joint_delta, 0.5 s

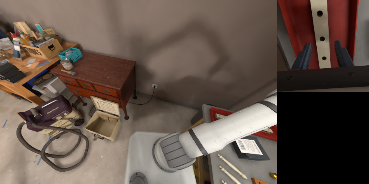R joints 68 50 79 0 52 37, 305 -593 57, 0 0 -100, -96 27 0, 44. Torso joints 482. Base. Camera -1 156 707, 62 5 -79, 8 -100 0

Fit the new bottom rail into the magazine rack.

R578427526499546419500 B500500500
